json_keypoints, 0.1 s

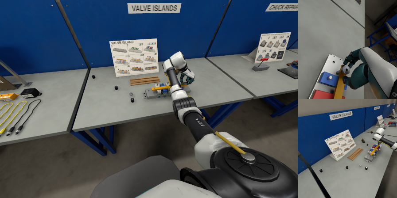R 531 -532 94, 0 0 -100, -32 -95 1, 28, tips 8 25 123, 25 69 125, 5 68 124, -10 42 58, -21 41 52. Base. Head -23 46. Camera 89 -36 571, 61 -27 -74, -39 -92 2
{"arm": {"points": [531.2, -531.2, 213.6, 538.6, -508.8, 93.4, 523.3, -554.8, 93.7], "thumb": [8.4, 24.8, 123.0], "index": [24.6, 68.8, 125.0], "middle": [4.6, 67.7, 124.2], "ring": [-10.0, 42.2, 57.6], "little": [-21.4, 40.5, 52.2]}, "base": [0.0, 0.0, 0.000], "head": [-0.402, 0.795]}

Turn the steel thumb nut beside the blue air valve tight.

{"arm": {"points": [531.0, -531.4, 213.1, 539.1, -505.7, 93.0, 522.4, -558.0, 93.2], "thumb": [13.6, 21.6, 123.6], "index": [23.6, 71.1, 125.0], "middle": [6.0, 71.6, 125.2], "ring": [-10.0, 41.1, 63.1], "little": [-21.6, 39.3, 56.5]}, "base": [0.0, -0.1, -0.001]}
